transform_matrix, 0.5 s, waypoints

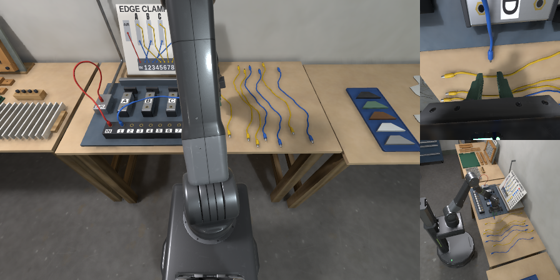R 542 -39 904, 1 -23 -97, 100 2 0, 26. Base. Head 0 55. Camera -96 0 1514, 57 0 -82, 0 -100 0
matrix: -0.019 1.000 0.009 0.542 0.972 0.021 -0.233 -0.039 -0.234 0.005 -0.972 0.904; gripper: 0.026
base: 0.000 0.000 0.000
head: -0.001 0.960

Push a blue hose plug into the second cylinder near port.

matrix: 0.056 0.998 -0.017 0.546 0.944 -0.059 -0.325 -0.023 -0.325 0.002 -0.946 0.837
